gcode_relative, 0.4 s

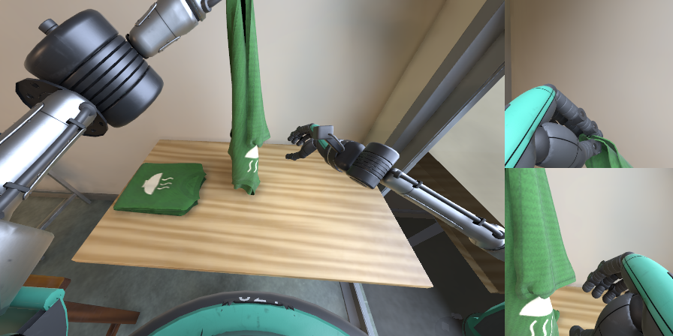R 468 -89 1157, 37 57 -73, 93 -21 31, 44, tips 15 18 124, 21 76 125, 4 77 125, -12 77 122, -27 79 109. L 608 54 1542, 68 53 -51, -40 -31 -86, 0, tips 14 -40 125, 22 -50 126, 5 -50 126, -12 -47 121, -28 -49 109. Base. Head 3 46. Camera 85 4 1465, 69 4 -72, 5 -100 0

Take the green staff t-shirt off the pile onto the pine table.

T1 G91 G1 X8.0 Y16.1 Z-3.9 A10.4 B2.0 C-6.5 S43.5
